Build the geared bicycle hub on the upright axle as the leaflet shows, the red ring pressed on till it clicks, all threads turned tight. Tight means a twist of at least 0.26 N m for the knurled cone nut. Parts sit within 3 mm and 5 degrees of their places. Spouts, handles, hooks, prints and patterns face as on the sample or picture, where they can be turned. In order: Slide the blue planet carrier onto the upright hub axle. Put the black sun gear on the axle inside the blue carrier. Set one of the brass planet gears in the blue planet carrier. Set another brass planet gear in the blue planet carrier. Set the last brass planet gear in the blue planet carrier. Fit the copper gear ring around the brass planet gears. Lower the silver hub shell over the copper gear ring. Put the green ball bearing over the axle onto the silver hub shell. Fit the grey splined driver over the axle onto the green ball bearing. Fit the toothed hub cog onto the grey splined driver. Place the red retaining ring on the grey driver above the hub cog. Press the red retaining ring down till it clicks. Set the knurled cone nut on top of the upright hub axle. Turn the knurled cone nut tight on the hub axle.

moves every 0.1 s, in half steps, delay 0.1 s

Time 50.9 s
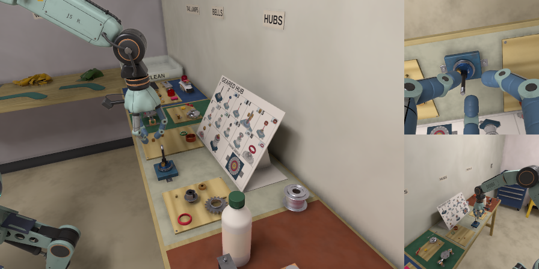C529 R455588421500600503538497593027t500478646i519511646m481510646e380482405

R476524613498544502500
R479536608498544500500
R481546606498540500500
R483556593498534500500
R487562577498528500500
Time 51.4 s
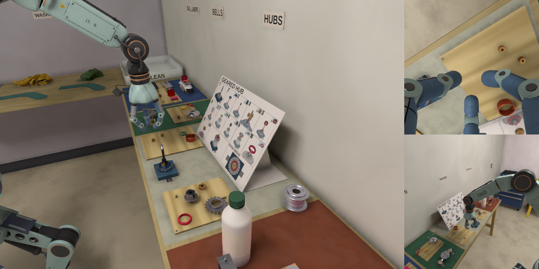C529 R448599453500600500572500570027t500478646i519511646m481510646e382489419

R493556548500518500500
R497542521
R499522506502502500500
hold
hold
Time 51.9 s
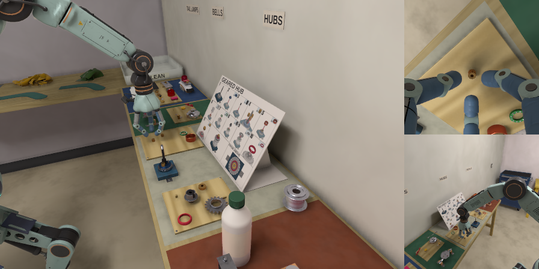C529 R447608460500600500577500563027t500478646i519511646m481510646e385494424

hold
R502516498
R502532500
R502534500
R502528500
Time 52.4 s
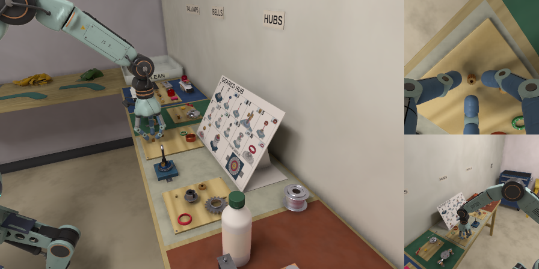C529 R447613459500600500577500563027t500478646i519511646m481510646e387497425

R500514500
hold
hold
Rt500505500i496498500m504498500
hold
Rt500505500i496498500m504498500
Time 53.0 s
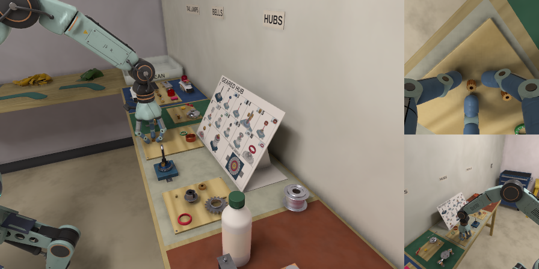C529 R447615459500600500577500563023t500481646i517510646m483510646e388498425

Rt500505500i496498500m504498500
Rt500504500i496498500m504498500
Rt500505500i496498500m504498500
Rt500505500i496498500m504498500
R500502500t500505500i496497500m504498500
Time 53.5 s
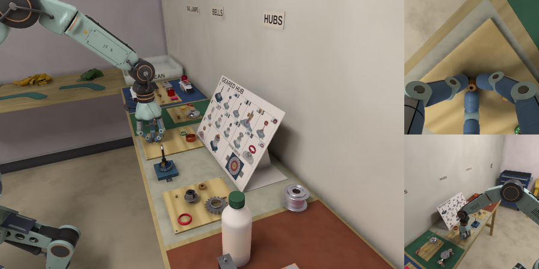C529 R447615459500600500577500563010t500488647i512507647m489507647e387498425

Rt500499500i498499500m501500500
R500502500t500503498i496498497m505497497
Rt500504497i494497496m506497496
Ri495497497
hold
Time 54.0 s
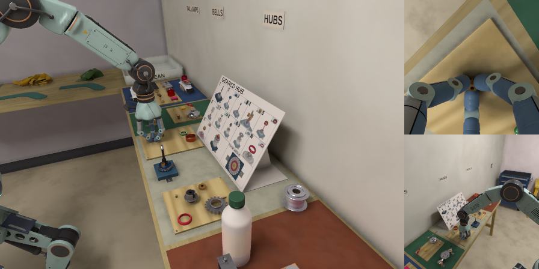C529 R447615459500600500577500563006t500490646i510506646m490506646e388498425

hold
R500488500m504497498
R501472494500502500500
R506460473498520498500
R511454450497540496500
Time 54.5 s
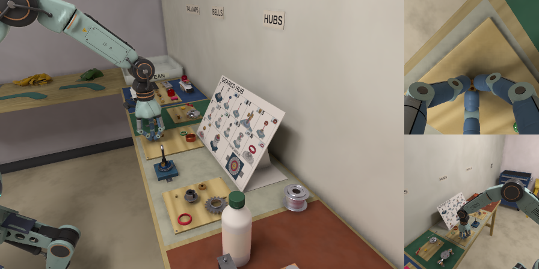C529 R448611458500600500579500561006t500490646i510506646m490506646e386495423

R515458437497558492500
R516466431495572491500
R516476431495576491500
R516480431496578488500
R518482431498580486500
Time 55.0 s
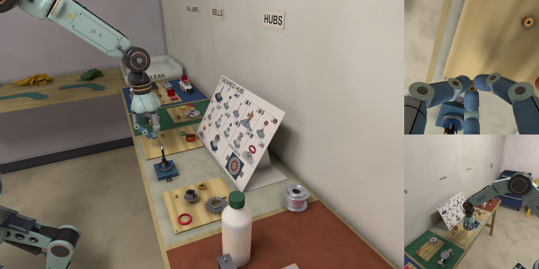C529 R452602440506600494600494505006t500490646i510506646m490506646e383488415

R520486430500578486500
R524490426502572486500
R526494426502564488500
R522504440501542492500
R517510461499520496500
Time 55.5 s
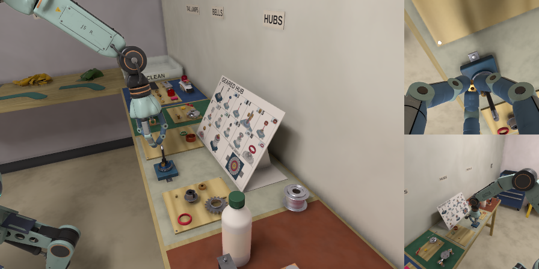C529 R459599421513599489580483443006t500490646i510506646m490506646e383486408

R510506482
R503502495500502498500
hold
hold
R506512501498510500500
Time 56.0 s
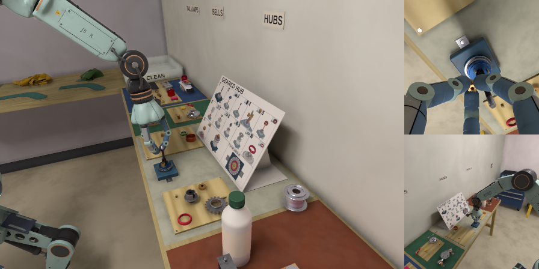C529 R460600417514598488577482438006t500490646i510506646m490506646e384487407

R512524500498518500500
R512526498498514500500
R506522497500508500500
R502518498
R502516498
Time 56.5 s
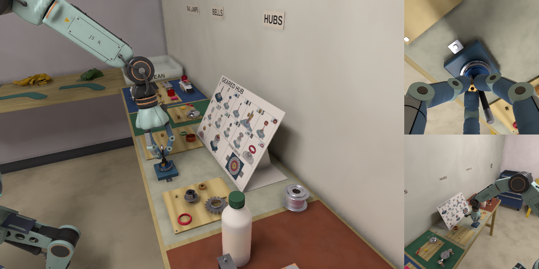C529 R462606417512598486570482431006t500490646i510506646m490506646e388492408

hold
hold
Ri495499498m505496498
hold
hold
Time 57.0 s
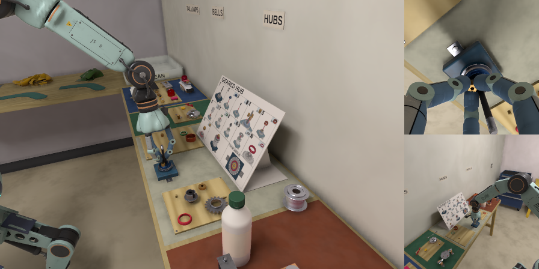C529 R463607417512598486570482431006t500490646i510506646m490505647e388492408

R502502500505494505500
R502506498510490511500
R501508496512488512500
R501506496512488510500t500502499i497498498m504498497
Rt500501499i499499499m501500499
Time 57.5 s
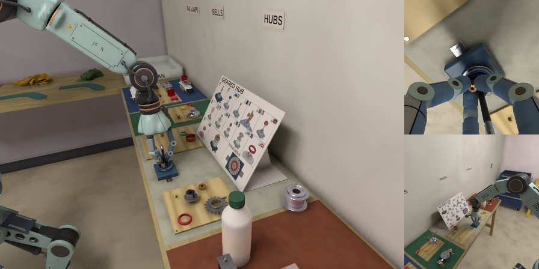C529 R463609416505600495577493436006t500490646i510507646m489504647e390495406

R500502498502498502500t500499500i501501500m499501500
Rt500497500i502502500m497502501
R500500500
hold
Rm499501500
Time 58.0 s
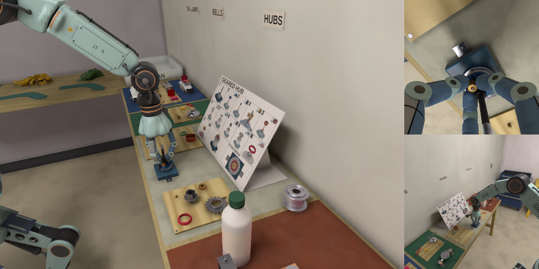C529 R463609416504600496577494437012t500487646i512508646m487505647e390495405

hold
hold
Rm500501500
hold
R500494500t500498500i502501500m497503500
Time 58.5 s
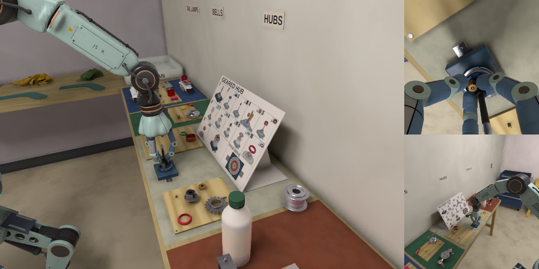C529 R463609416504600496577494437013t500486646i512508646m486506647e390495405

R500478500
R497470508t500493500i506503500m493505500
R491474523m496503500
R485484551500506502500m498502500
R482490583502520502500
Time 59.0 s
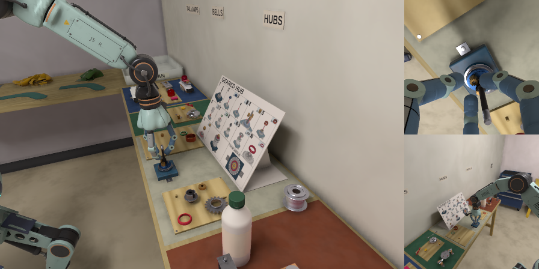C529 R461603422504600496576494435026t500479646i518511646m481510647e388492408

R482494602502540500500
R485500605504562499500t500499501
R486506601506578501500
R488508595506584501500
R489510593506582501500
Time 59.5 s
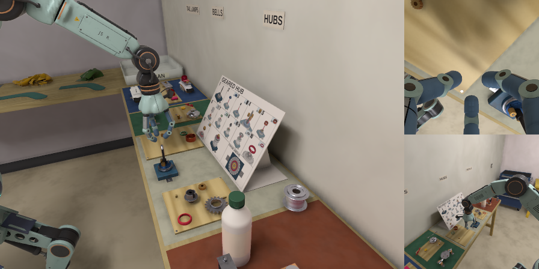C529 R457603447502600497535497406027t500478647i518511646m481511647e387495420

R489516594504576501500
R492520586504562501500
R495522561502536500500
R497518533502516500500
R500508512
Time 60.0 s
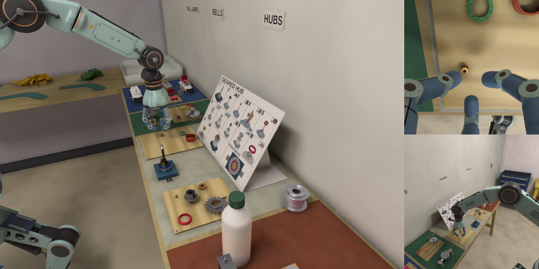C529 R454608468500600500482500402027t500478647i518511646m481511647e389503429

hold
hold
R502516498
R502532498
R502536498
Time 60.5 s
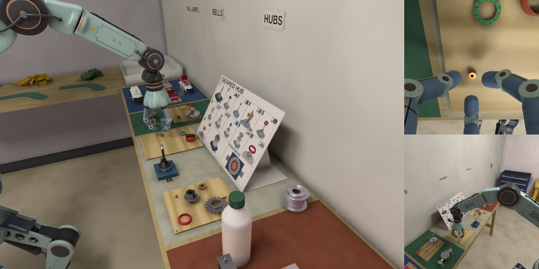C529 R454612468500600500481500402027t500478647i518511646m481511647e390505429

R500528498
R500514500
hold
Rt500506500i497497501m505498500
hold
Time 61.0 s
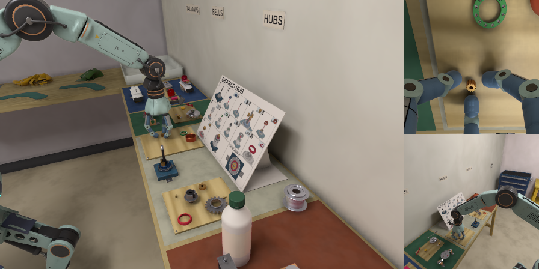C529 R454615468500600500482500402027t500479647i518511646m481511647e390506430

Rt500506500i496497500m505497500
Rt500506500i495497500m505497500
Rt500506500i495497500m504497500
Rt500506500i495497500m505497500
Rt500506500i495497500m505497500
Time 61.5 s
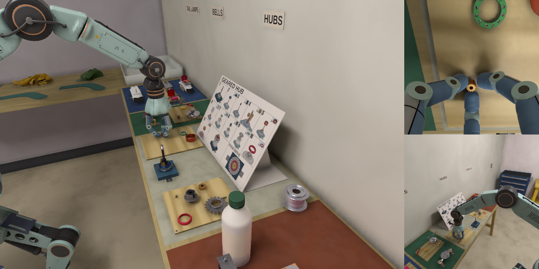C529 R454615468500600500482500402010t500489647i512507647m488507647e390506430

Rt500502500i495497500m501499500
Rt500503497i496498497m504497497
Rt500505496i493496495m507496495
Ri494497496
Rt500505498i495497497m506497497
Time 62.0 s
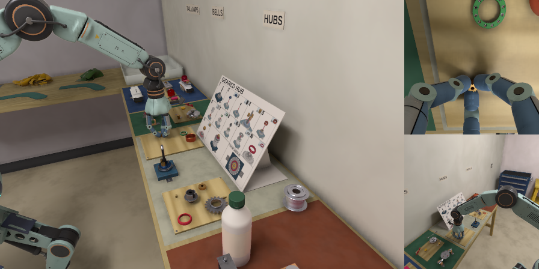C529 R454615468500600500482500402006t500491646i510506646m490506646e390506430

hold
hold
R500488500
R503474493
R512462474498510502500
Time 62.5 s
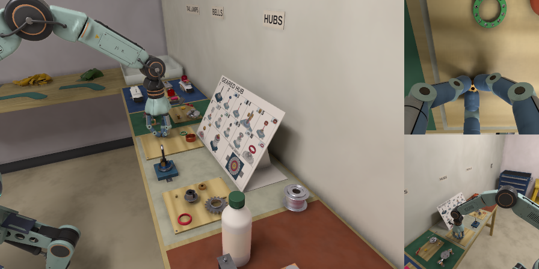C529 R454614468500600500482500402006t500491647i510506646m490506647e390505429

R523456450499524504500
R534456428497540505500
R540458411493554507500
R541464405491562509500
R540472403491566509500
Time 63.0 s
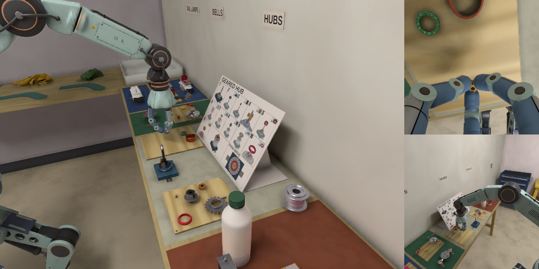C529 R462602450495600497449495414006t500491647i510506646m490506647e393504420

R540478399489566510500
R534484398489562508500
R526492399489554506500
R515502409491544505500
R503512437494526503500
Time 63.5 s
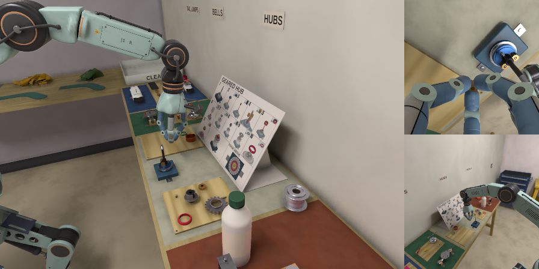C529 R471598423485599494412484456006t500491647i510506646m490506647e399512408

R491516465496510501500
R490510485
hold
hold
R498514498500504500500
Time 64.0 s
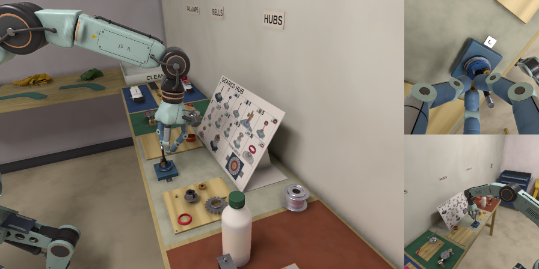C529 R470600416484598494409482464006t500491647i510506646m490506647e399510406

R493528495500506502500i494498497m506496497
R493530495500504502500
R498522498500502500500
R498516498
R498514498
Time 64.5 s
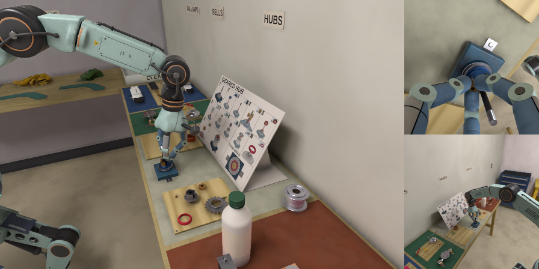C529 R469606415482598494408482467006t500491647i510506646m490506647e400512406

hold
hold
R500500500
hold
R500502500500500498500
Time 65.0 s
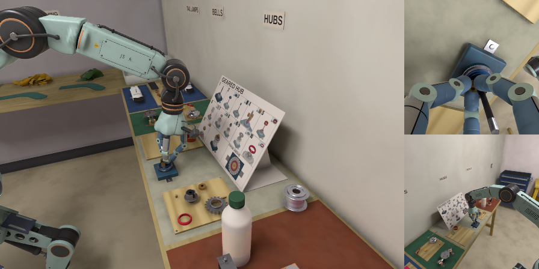C529 R469608415483598494408482467006t500491647i510506646m490506647e400513406

R498504500503500492500
R496504501504498487500
R496504499506498485500
R498504498506498485500t500503499i496497498m505497498
R500502500t500501499i499499499m502499499
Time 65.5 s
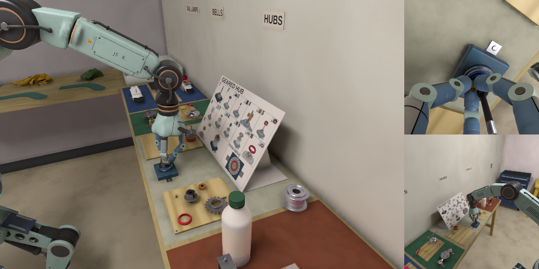C529 R468609415492600497407492465006t500491647i510507646m490506647e396505405

Rt500499500i501501500m499501500
Rt500497500i503502500m497502500
R502500500t500496500i503502500m497502500
hold
Ri500499500
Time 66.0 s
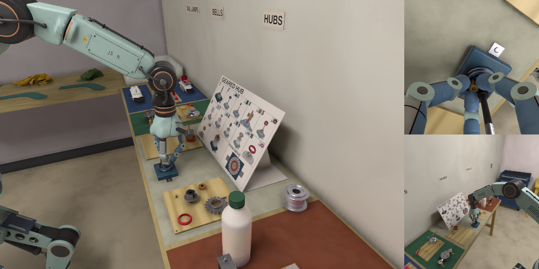C529 R469609415494600498407494465013t500487647i513508647m487508647e396505404

Rt500498500i499499500
R500500500500500498500
hold
R500496500t500492500i507504500m494504500
R500482500t500487500i511506500m490506500
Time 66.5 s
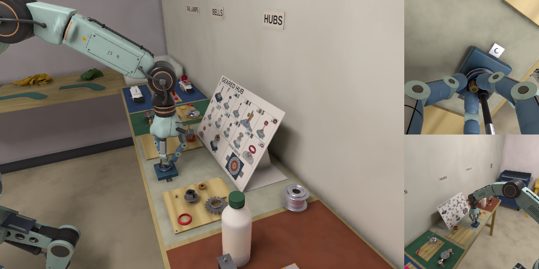C529 R469609415495600498407495465015t500485647i513508647m486508647e396504404

R502466502t500493500i506503500m495503500
R509454505t500488500i512506500m489506500
R509442505i509505500
R492416501
R469398496
